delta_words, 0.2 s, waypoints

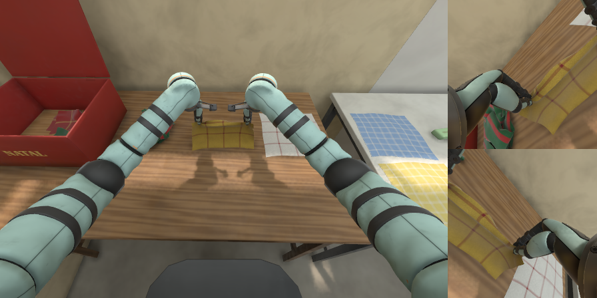R 86 468 492, 0 100 -8, 1 8 100, 0, tips 12 33 105, 19 41 105, 2 39 105. L -92 468 494, 0 100 -9, -1 -9 -100, 0, tips 14 -31 104, 18 -39 105, 3 -36 105. Base. Head 0 46. Camera 1376, 0 79 61, 100 0 0

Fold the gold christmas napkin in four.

R right 1 up 22 away 18 tipaway 3t504529486i496481490m502492495 L up 21 away 18 tipaway 3t502475489i497518490m502507495 E500500
